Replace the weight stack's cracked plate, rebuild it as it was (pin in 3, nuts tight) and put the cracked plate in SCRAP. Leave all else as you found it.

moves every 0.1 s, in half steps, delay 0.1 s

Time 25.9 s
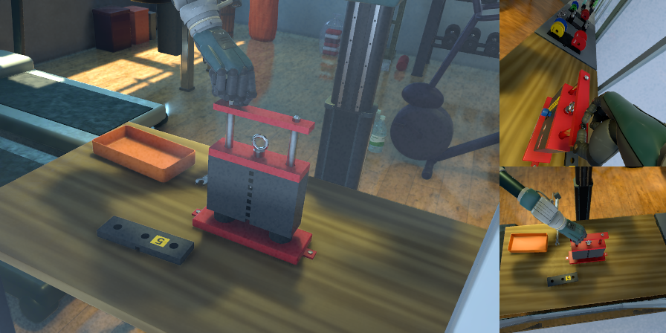C529 R496582447499600500575501434003t517534606i518560608m507544574r490540566l479539559e447499529

R504500502500488500500t500503500i500501499
R503500501500486500500t501500499i501496498
R503500501500480500500t501503498i501492497m500500497r500500498l500500498
R504500502498470501500t501505497i502490496r500500497
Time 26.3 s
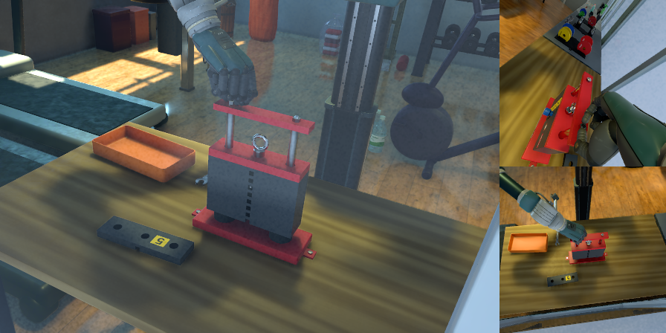C529 R496582447499600500581501441001t517535606i518560608m507544574r490540566l479539559e447501528

R504500502500450500500m500500497r500500497l501500497
R502500503501430502500t500506497m500500497r500500497
R502500503501408502500m500500497r500500497l501501497
R502502503500390500500m500500497r500500497
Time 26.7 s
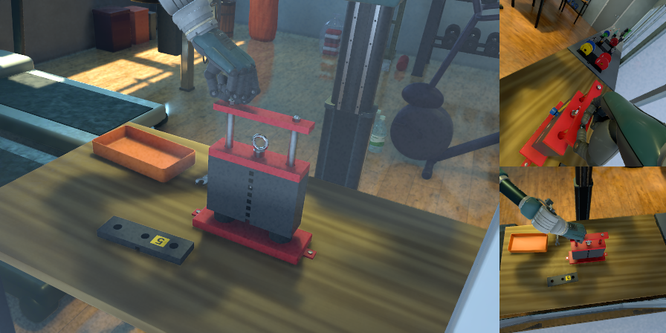C529 R497582446499600500596501473001t518535606i519558608m507544570r490540563l479539557e449505522

R502502503500380500500m500500497r500500497l500500498
R502502503501380502500m500500497r500501497l500500498e550500403
R502502503501380502500
R502502503501380502500m500500497r500501498l500501498
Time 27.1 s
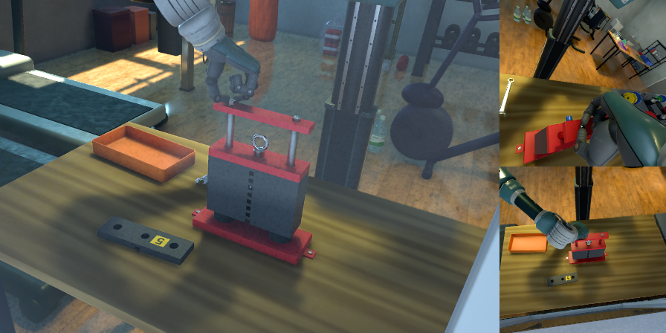C529 R497582447500600499585501553001t517535606i519558608m507544566r490540559l479540554e457507504

R500502504501380502500
R500502504499380503500
R500502504499380503500m500501499r499501499l500501499
R500502504501380502500e527476471
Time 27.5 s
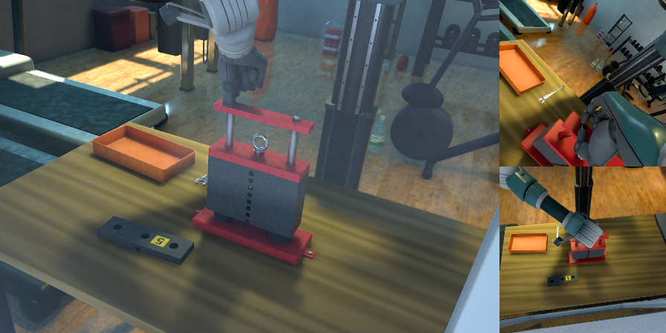C529 R497582447500600499513501599002t517534606i519558608m507544563r490541557l479541552e466506491

R499502503501380502500
R499502503501380502500t502507497r500502499
R499502503498380501500e499464506
R499502503498380501500
